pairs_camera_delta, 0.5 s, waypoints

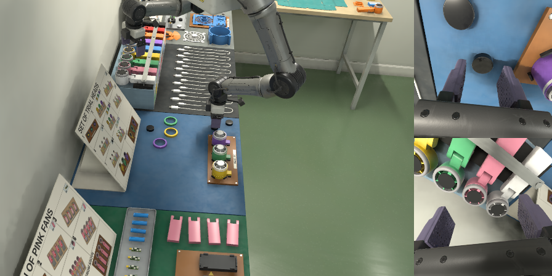R -313 -385 1881, -14 72 68, 66 58 -48, 94. L 36 -72 1880, -9 76 64, -1 64 -77, 47. Base. Camera 1182, 9 -76 -64

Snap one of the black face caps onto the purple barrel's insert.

L: position x=-2 y=+19 z=+17 | base forward=+0 left=+0 turn_left=+0.0
